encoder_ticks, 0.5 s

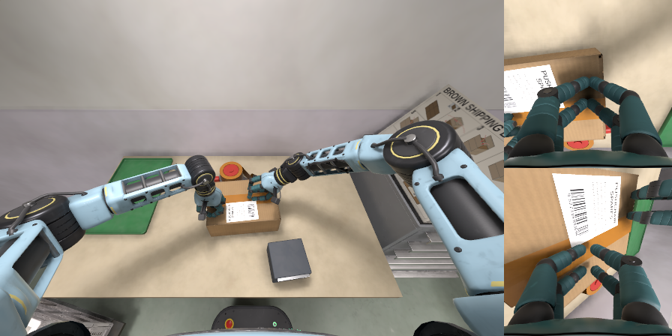R joints 92 14 -143 72 9 28 74, 516 -2 123, 3 67 -74, 3 74 67, 5, tips 18 -10 131, 19 11 131, -19 12 131, -19 -10 131. L joints 57 38 -80 97 -118 82 146, 448 140 118, 0 0 -100, 4 100 0, 0, tips 19 8 129, 19 -5 129, -19 -7 129, -19 5 129. Torso joints 849. Base. Head 0 50. Camera 131 2 725, 65 0 -76, 0 -100 0
3094,2208,425,2863,2148,2364,2889,5,18,-10,131,19,11,131,-19,12,131,-19,-10,131,2691,2479,1139,3152,711,2982,3715,0,19,8,129,19,-5,129,-19,-7,129,-19,5,129,849,0,0,2048,2048,2612

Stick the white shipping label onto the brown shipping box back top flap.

3140,2266,429,2935,2095,2370,2912,14,19,-20,133,19,11,131,-19,12,131,-19,-20,133,2705,2473,1149,3173,721,3011,3745,2,19,11,132,19,-11,131,-19,-11,132,-19,11,131,849,0,0,2048,2048,2612
